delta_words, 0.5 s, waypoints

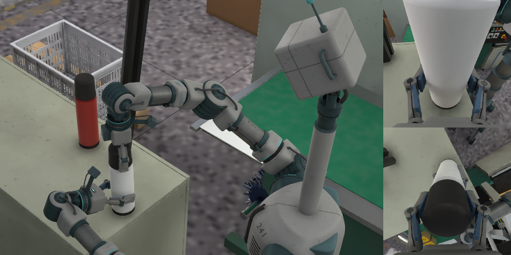R -147 1217 1334, 0 100 2, 33 2 -94, 64. L -139 1343 1336, 78 26 57, 59 -1 -80, 65. Base. Camera 1417, 3 63 77, 100 -4 0

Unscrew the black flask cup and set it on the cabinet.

R up 58 away 1 tipaway 0 close 9 L left 5 up 4 away 6 ccw 2 close 9 B500500500
